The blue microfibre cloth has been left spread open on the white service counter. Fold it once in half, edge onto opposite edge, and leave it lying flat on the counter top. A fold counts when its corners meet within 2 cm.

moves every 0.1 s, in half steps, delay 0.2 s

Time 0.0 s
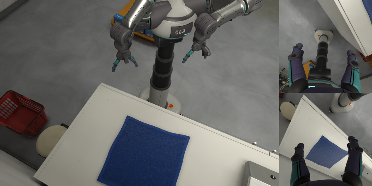C558 R487656380500600500594500534083t500450596i508549597m492549597e519588419 L561655392500600500406500466083t500550596i508451597m492451597e606607424

hold
R504504492500504500500t500504500i500496500m500496500 L499502498497504499500t500496500i500504500m500504500
R511512477500510500500t500507500i500493500m500493500 L499506492495512497500t500493500i500507500m500507500
R519520460500516500500t500510500i500490500m500490500 L498510486492522496500t500490500i500510500m500510500
R523528448500522500500t500511500i500490500m500490500 L498514480488528496500t500489500i500511500m500511500
R526532443500524500500t500509500i500489500m500489500 L498516480485530494500t500491500i500511500m500511500
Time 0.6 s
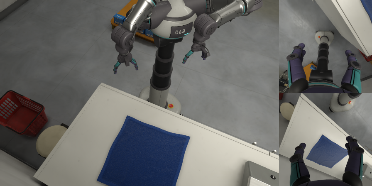C558 R488657377500600500596500529077t500455596i508544597m492544597e519589417 L561656391501600497404500472078t500545596i508456597m492456597e606607424

R526532443500524500500t500507500i500489500m500489500 L498518480486530496500t500493500i500511500m500511500
R526534443500524500500t500505500i500489500m500489500 L498518480486530496500t500495500i500511500m500511500
R527536443500524500500t500505500i500489500m500489500 L498520480486530496500t500495500i500511500m500511500
R527536443499524498500t500506500i500496500m500496500 L498520480487530498500t500494500i500504500m500504500
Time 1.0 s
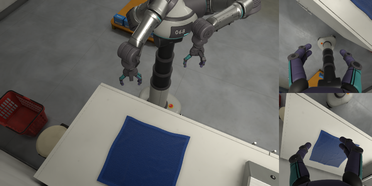C558 R494664364499600500599500511054t500466597i508531597m492531597e522596406 L560660386503599487400502495054t500534596i508469597m492469597e605609422

R526538445499524498500t500507500i500495500m500495500 L498520480487532500500t500492500i500505500m500505500
R526538445498524501500t500508500 L499520479485532501500t500492500
R526540443498524501500t500501500i500495499m500495499e496546463 L499522479485530501500t500499499i500505499m500505499
R525538448500522500500t500512497i500488497m500488497 L498520482487528500500t500488497i500512497m500512497
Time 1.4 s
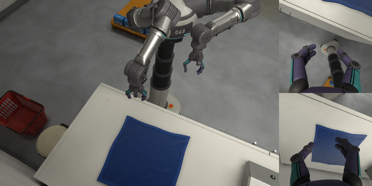C558 R500673352500600500600500493040t500472597i508524597m492524597e524605397 L559664381500597476402504518040t500527596i508476597m492476597e606612421

R520536453500520500500t500502500i500500499m500500499 L497518484488526502500t500497500i500500499m500500499
R515528463500516500500t500502500 L498516488490520501500t500490498i500505499m500505499
R513520475500512500500i500505501m500505501 L501512491494514502500t500503501i500494501m500494501
R508512485i500503501m500503501 L501506496496508501500i500496501m500496501
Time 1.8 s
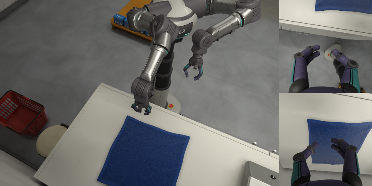C558 R505681341500600500597500477027t500479596i508517596m492517596e523616389 L559668377493594468408506538026t500520595i508483596m492483596e608615420

hold
hold
hold
R500500500
R500504500 L500504500
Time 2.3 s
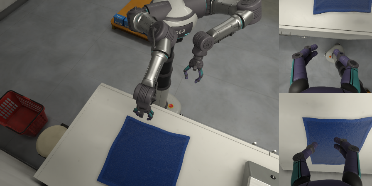C558 R507683338500600500596500473032t500478596i508522597m492522597e523620387 L559670376491593466410507542032t500522596i508479597m492479597e609617419

R498514501500502500500e498512501 L500514500e500514500
R498528501e498528501 L500528500e500530500
R500540500e500540500 L500540500e500540500
R500548500e501546497 L500550500e499544498
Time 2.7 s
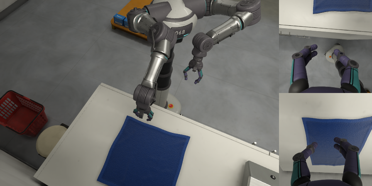C558 R506686338500600500596500472032t500478596i508522597m492522597e522621387 L559672376491593466409507542032t500522596i508479597m492479597e609618419

R500548500e499544498 L499548503e499544498
R500542500e500540500 L499542503e500542500
R501538502e501538502 L500538500e500540500
R501538502e501538502 L500538500e500540500
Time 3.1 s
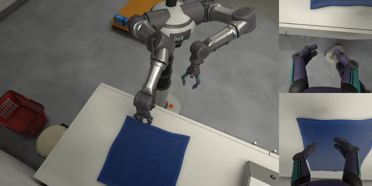C558 R506696338500600500596500472032t500478596i508522597m492522597e522631386 L559683376491593466409507542032t500522596i508479597m492479597e609627419

R500538500e500540500 L500538500e500540500
R500538500e500540500 L500540500e500540500
R500538500e500540500 L501538502e500540500
R500538500e500540500 L501538502e501538502
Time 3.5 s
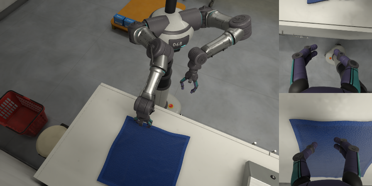C558 R506705338500600500596500472032t500478596i508522597m492522597e522640387 L559691376491593466409507542032t500522596i508479597m492479597e609636419

R501538502e500540500 L500538500e500540500
R501532502e501536502 L500532500e501538502
R500520500e501526502 L500518500e501526502
hold
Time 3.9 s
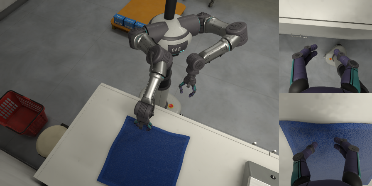C558 R507714338500600500596500472032t500478596i508522597m492522597e522648387 L559700376491594466409507542032t500522596i508479597m492479597e609645419

hold
hold
hold
hold
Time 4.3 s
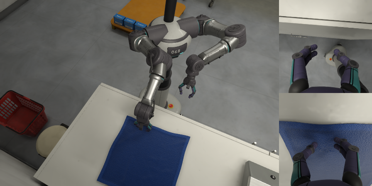C558 R507715338500600500596500472032t500478596i508522597m492522597e523652387 L559701376491593466409507542032t500522596i508479597m492479597e609648419

R498506501
R499520503
R501520502499498498500
R500504500
R500496500
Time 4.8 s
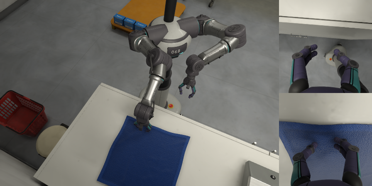C558 R506717338500600500596500472032t500478596i508522597m492522597e523653386 L559701376491594466409507542032t500522596i508479597m492479597e609648419

R500500500
hold
R500504500
hold
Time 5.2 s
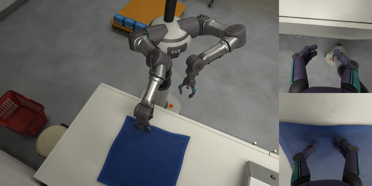C558 R506718338501600500596499473032t500478596i508522597m492522597e522653386 L559701376491594466409507542032t500522596i508479597m492479597e609648419

hold
hold
R500502500
Rt500499500
R500504500
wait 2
R483502512500494500500
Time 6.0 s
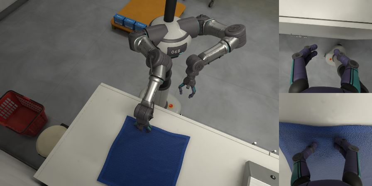C558 R507719338501600500596499473032t500478596i508521597m492521597e522653386 L559701376491593466409507542032t500522596i508479597m492479597e609648419

R463502523500488500500
R449502531500482500500t500499500
R438502537500476500500
R437502538501476502500
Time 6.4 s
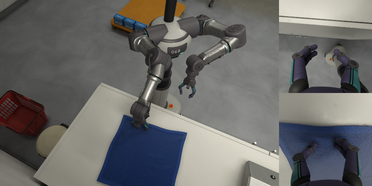C558 R502719341501600500598499479033t500478596i508522597m492522597e521651386 L559701376491593466409507542032t500522596i508479597m492479597e609648419

R440502534501478502500i500499500
R449502529500482500500
R461500523500488500500m500499500
R475486514500502500500
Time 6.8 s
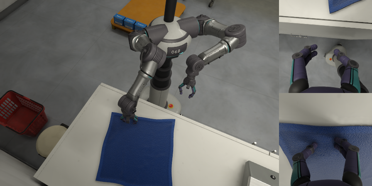C558 R489719348500600500600500496033t500478596i508522597m492522597e516646387 L559701376491593466409507542032t500522596i508479597m492479597e609648419

R484472509500516500500t500498500
R487472506500526500500t500499500
R485478507500534500500t500501500
R485484507500538500500t500501500
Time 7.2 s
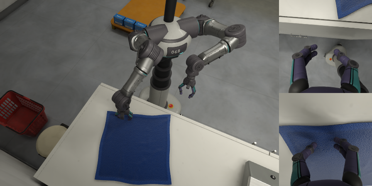C558 R484715351501600500600499491033t500477596i508521597m492521597e513643388 L559701376491594466409507542032t500522596i508479597m492479597e609648419

R485486507500538500500e497496503
R485488507500536500500e497496503
R485490507500536500500e498498501
R485490507500538500500
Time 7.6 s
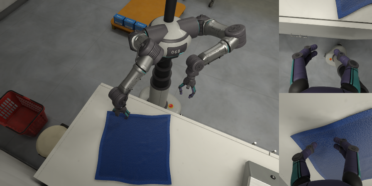C558 R480712353501600500593499464032t500478596i508521597m492521597e513642389 L559701376491594466409507542032t500522596i508479597m492479597e609648419

R485492507500538500500 L498502501500502500500
R485494507500536500500 L490502495498506501500
R485496507500536500500 L480500485496510501500
R485496507500536500500 L470500478492516502500
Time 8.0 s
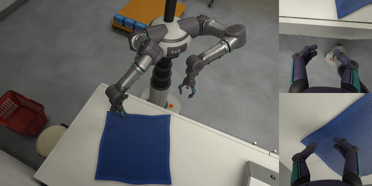C558 R477710354500600499579499439032t500478596i508521597m492521597e513642389 L559702376491593466410507543032t500522596i508479597m492479597e609648419

R485498507500538500500 L465502476490520503500
R485498507500538500500 L462504475490522503500
R485498507500536500500 L462506473490522503500
R487502506500536500500 L462508473491520505500
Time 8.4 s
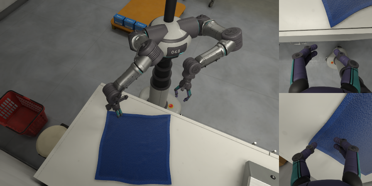C558 R474709355500600499559499419032t500478596i508521597m492521597e513643388 L552702371484591462416508554032t500522596i508479597m492479597e605650417

R485504507500538500500 L462508473493520504500
R485504507500538500500 L462510473493522504500
R485504507500536500500 L462512473491522505500
R485506507500536500500e491504497 L464518474491520505500
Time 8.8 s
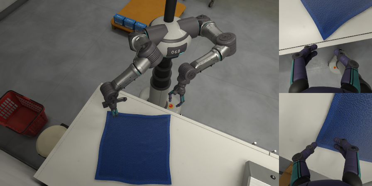C558 R471710357500600499534499406032t500478596i508521597m492521597e512644387 L543704365475588460425509566032t500522596i508479597m492479597e600655413

R485506507500536500500 L464522474491520505500
R487506506500532500500 L467522475494520506500
R489506506500528500500 L472522480496516506500
R490506503500522500500 L479518486495512504500
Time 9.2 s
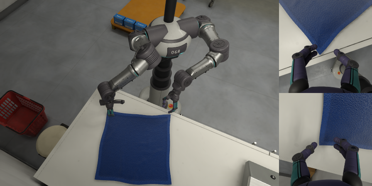C558 R468711358500600499507499400032t500478596i508521597m492521597e511645386 L535708359465585459436511576032t500522596i508479597m492479597e594662411

R494504502500514500500 L484512490497508503500
R499502503500508500500 L492506494
L499502498500502500500
hold
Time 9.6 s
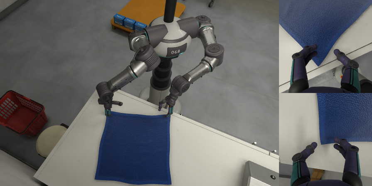C558 R466712359500600499492499400032t500478596i508521597m492521597e510647385 L531711356460582460442511581032t500522596i508479597m492479597e589667409

hold
R502504493500496500500 L505506496498500501500
R504512486500494500500 L511514490
R504518486 L513520487499502503500
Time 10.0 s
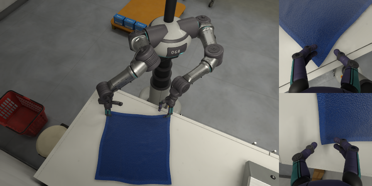C558 R466712359500600499492499400032t500478596i508521597m492521597e510647385 L531712356459582460443511582032t500522596i508479597m492479597e589668409

R504522488500496500500 L511524490499502503500
R502522493 L506522494
R499520498 L501518497
R501514502 L500514500
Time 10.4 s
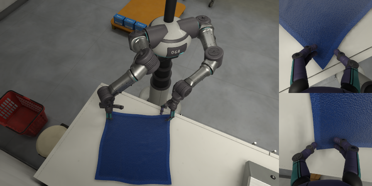C558 R467717356500600499496499400032t500478596i508521597m492521597e510650384 L533716353458581460444511582032t500522596i508479597m492479597e590671409

R501508502 L501510502
Ri500501500
hold
hold
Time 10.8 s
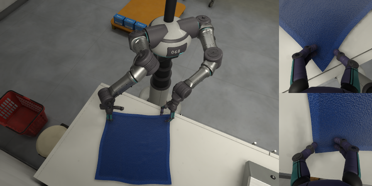C558 R467719356500600499496499400032t500478596i508522596m492521597e509652383 L533718353458581460444511582032t500521596i508479597m492478597e590673409

R499504498t500503500i500497500m500497500 L501504497499500498500t500497500i500503500m500503500
R501504496t500505500i500496500m500495500 L503504495497500497500t500496500i500505500m500505500
R500504494i500496500 L504502494
R500504494t500504500i500496500m500495500 L504502494494500496500t500496500i500505500m500505500
R500504494t500504500i500496500m500496500 L504502492494500494500t500496500i500505500m500505500
R499504492497500499500t500504500m500496500 L504504492494500494500m500504500
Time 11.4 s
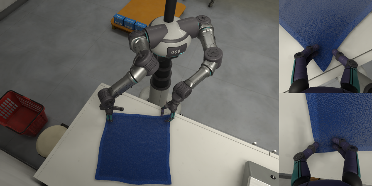C558 R467719355500600499496499400025t500481596i508518596m492518596e509652383 L534718352459581458444513582025t500519596i508483597m492482597e590673409

R499504492t500504501i500496501m500496501 L504504494492500494500t500496500i500505500m500504500
R499504492t500504501i500497501m500496501 L504504494489500491500i500505500m500504500
R499504492t500504501i500497501m500496501 L506504492489500491500t500497500m500504500
R498504492498500501500t500505500i500496500m500495500 L504504492491500492500t500497501i500505500m500504500
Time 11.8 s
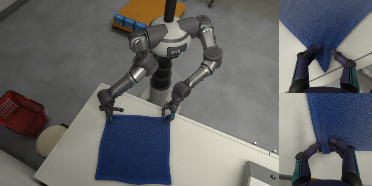C558 R467719353500600498495498400016t500485596i508513596m492513596e509652382 L534718351462580454445520581017t500515595i508488597m492487596e590672409

R498504494496500501500t500506500i500496500m500495500 L504504494494500496500t500497501i500505500m500504500
R499504496t500506499i500496500m500495500 Lt500497501i500505500m500504500
R499504496t500506500i500496501m500495500 L503504497t500496500i500505500m500504500
Rt500501499i500496500m500494499 Lt500495500i500505500m500505500
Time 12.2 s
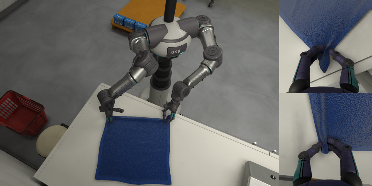C558 R467719352500600496496496400008t500489596i508509596m492508597e508653382 L535718350465578449446527579009t500512596i508493597m492491597e589671409

Ri500495500m500493499 Lt500495500i500505500m500505500
Ri500494499m500493499 Lt500495500i500505500m500505500
Rm500493499 Li500505500m500506500
Rt500501500i500494500m500498499 Lt500499499i500505499m500507499
Rt500501500i500494500 Lm500508499
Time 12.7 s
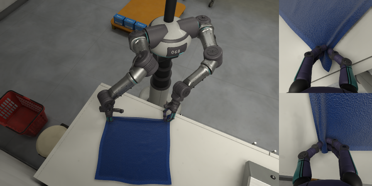C558 R467718352500600496496496400006t500488596i508505597m492505598e508653382 L535718350465578449446527579003t500510597i508498598m492494598e589671409

R498496501i500493499 L499498498t500491497i500507497m500507497
R497482499t500507497i500494496m500492497 L499482496t500481491i500514492m500514492
R498464494t500518491i500486491m500484492 L500462494t500472482i500520486m500520486
R499444492t500526483i500481486m500479487 L499444492t500472480i500518486m500521485
R498448494t500526483i500480487m500480487 L500450494t500474481i500514489
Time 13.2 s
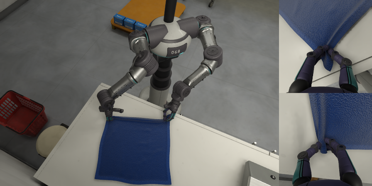C558 R467717351500600496495496400005t500487597i508502598m492505597e508652383 L535717350465579449446527579000t500509597i508503596m492497598e589670409

Ri500481487 L501474497i500511491
R498494501 Lt500477483i500508494m500522486
hold
Li500506495
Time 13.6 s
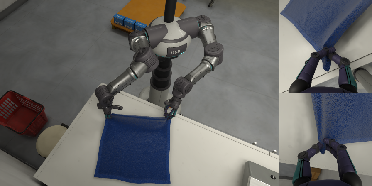C558 R467708350500600496496496400000t500489595i508501596m492501596e509648384 L535708348465579449446527580000t500505595i508513590m492496597e589666409

hold
R496490499501496502500 L499490503
R490472495501488508500 L492474509499500504500
R482456489500480513500 L484458516499502511500
R478442484499474517500 L480444521500502513500
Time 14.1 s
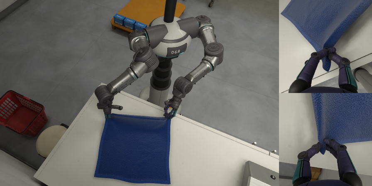C558 R467707350499600496497496400000t500489595i508501596m492501596e509648384 L535707348465579449446527580000t500505595i508513590m492496597e589666409

R475436483498470520500 L476438525498502513500
R475436483498468520500m500482488 L475438527499502515500
R475440483496470520500 L473440528499502515500
R475442483496470520500 L473442528499502515500
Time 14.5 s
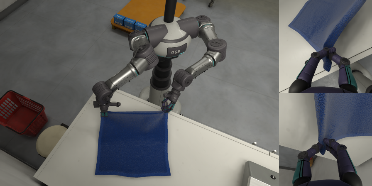C558 R462696347488599495515496401000t500489595i508501596m492500596e509645386 L530696352458575449445523580000t500505595i508513590m492496597e591660411

R477444482494468521500 L471446526501502515500
R478448484494468519500 L471450526501502515500
R480452483492468520500 L469452527499502515500
R480454483491468518500e490478514 L469454527499500515500
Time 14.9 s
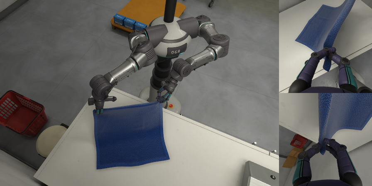C558 R458683342476596487538497407000t500490595i508501596m492500596e507642387 L524683358449569450444517581000t500505595i508513590m492496597e591655412

R480456483489468518500e488476514 L469456527499500515500
R480458483489470518500 L467456528499502515500
R482460483489470516500 L466460526499502515500
R482460485486468515500 L466462526499500515500
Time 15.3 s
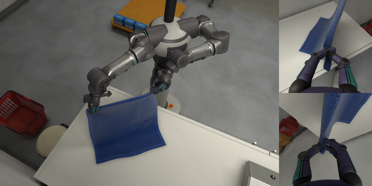C558 R453673339468591475559498419000t500490595i508501596m492500596e505638390 L517674364441563449443512581000t500505595i508513590m492496597e590651413

R483464487486468515500 L464464526499500515500
R483466487486468515500 L464464524499500515500
R482468485483468514500 L464468524499500515500
R483470487483468512500 L465470522499500515500
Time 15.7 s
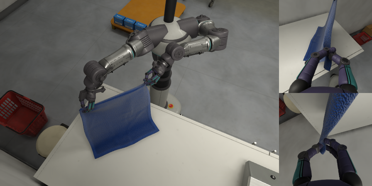C558 R450665335466584459576499435000t500490595i508501596m492500596e503634393 L509665369434555449442506581000t500505595i508513590m492496597e587647415

R482456497486476509500 L468454525500500513500
R479424513494488506500 L473424528
R482406516499496503500 L484404522
R493404504 L497402509
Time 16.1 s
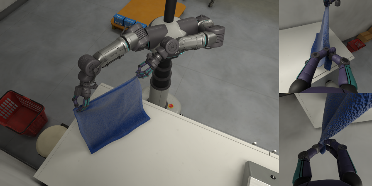C558 R447657333470576443588499452000t500490595i508502596m492500596e498629397 L501657373429548449442501581000t500505595i508513590m492496597e583644416

R511438482496496501500 L514436485500498500500
R532494458493492504500 L535492459500492500500
R546536441491490505500 L548536442500488500500
R550558433489490506500 L553558436500488500500
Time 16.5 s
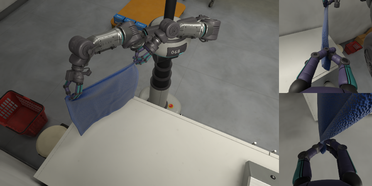C558 R446639333470575441589499455000t500491595i508502596m492500596e491629398 L500640374429547448441500581000t500504595i508513590m492496597e577640420

R548568434489488506500e534518481 L553566436502488499500
R546574436489488506500e527522481 L552572439502488499500
R545576439487488504500t500523485 L550574441500488500500
R544578441487488504500 L548576442499488498500
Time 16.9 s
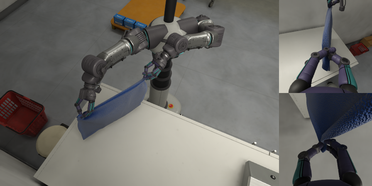C558 R456650320473570434592500462000t500491595i508502596m492501596e498633393 L510650361433548442435500576000t500504595i508513590m492496597e583646416

R542578442489488506500 L547576445499486498500
R540576443489490504500 L548574446500486500500
R539572445489490504500 L546570447500488500500
R536568450489488504500 L541566451502488499500
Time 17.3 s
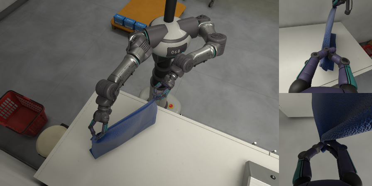C558 R466667307477563426595500470000t500491595i508502596m492501596e502640388 L520667348439548436428500569000t500504595i508513590m492496597e587655412

R532560456489488504500 L537558458502486499500
R525548462489488504500 L531548467499486498500
R518538471488488502500 L525536473499488498500
R510526480486488502500 L517524482500488500500
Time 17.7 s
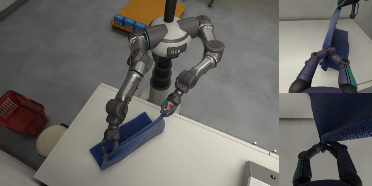C558 R475681296482556419597500478000t500491595i508502596m492501596e503651382 L529681337445548431422500562000t500504595i508514590m492496598e587663410

R504514488490492503500 L511512490500490500500
R501504496494496502500 L508504498
hold
R496500499
